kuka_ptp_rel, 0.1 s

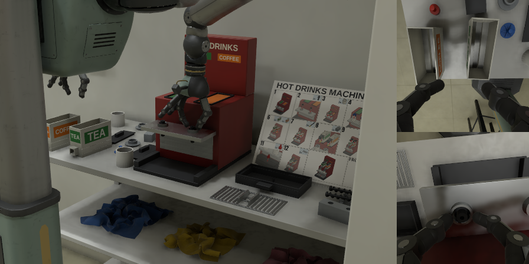R joints 96 15 -115 99 -64 3 80, 478 -40 167, -2 3 -100, -6 100 3, 25, tips 0 -22 145, 23 102 130, 0 21 146, -23 102 130. L joints -40 126 9 120 -46 7 -132, 411 406 211, 0 0 -100, -1 -100 0, 49, tips 0 34 145, 23 -103 129, 0 -32 146, -23 -103 129. Torso joints 838. Base. Camera -630 -861 576, 77 56 -30, 59 -81 2

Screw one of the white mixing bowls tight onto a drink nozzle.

R: PTP_REL {A1 0.04, A2 0.16, A3 -0.01, A4 0.11, A5 0.00, A6 -0.01, A7 -0.06}
R: GRIP(24.8)
R: SET_index({index_x 0.0, index_y 1.0, index_z -0.9})
R: SET_ring({ring_x 0.0, ring_y 1.0, ring_z -0.9})
L: GRIP(49.8)
